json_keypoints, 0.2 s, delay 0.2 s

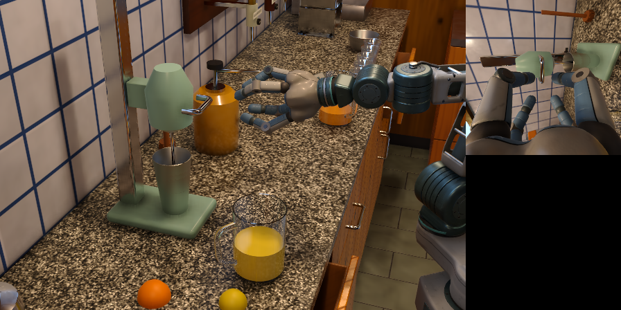R 467 -352 346, 78 -57 -26, 27 68 -68, 50, tips 0 -35 158, 34 0 157, 0 34 157, -35 0 157. Camera 826 715 834, -25 -84 -48, -96 29 -1
{"arm": {"points": [373.6, -283.0, 376.8, 457.5, -375.4, 369.4, 476.5, -327.8, 321.8], "thumb": [0.0, -34.6, 157.7], "index": [34.2, 0.0, 157.2], "middle": [0.0, 34.3, 157.3], "ring": [-35.2, 0.0, 157.5]}}

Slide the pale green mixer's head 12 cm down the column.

{"done": true}
